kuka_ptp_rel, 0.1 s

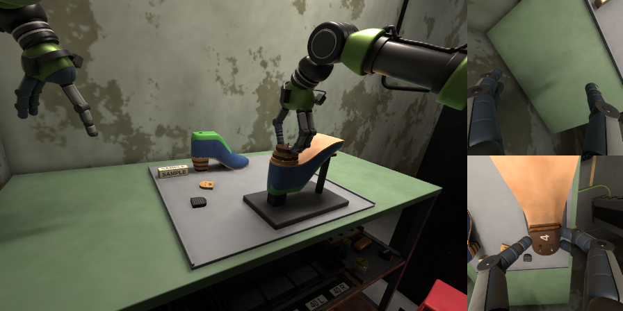R joints -4 -18 124 -10 -66 -165, 410 -218 201, 0 -1 -100, -98 18 0, 42, tips 0 -30 145, 12 29 146, -12 29 146. L joints 5 38 57 27 -112 40, 690 223 227, 25 -2 -97, -72 -67 -18, 126, tips 0 75 145, 12 -74 147, -12 -74 147. Torso joints 818. Base. Camera 96 241 342, 71 -62 -33, -64 -77 9

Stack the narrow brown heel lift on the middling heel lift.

R: GRIP(27.2)
R: SET_thumb({thumb_x 0.0, thumb_y -3.0, thumb_z 0.9})
R: SET_index({index_x 0.0, index_y 2.0, index_z 0.2})
R: SET_middle({middle_x 0.0, middle_y 1.9, middle_z 0.6})
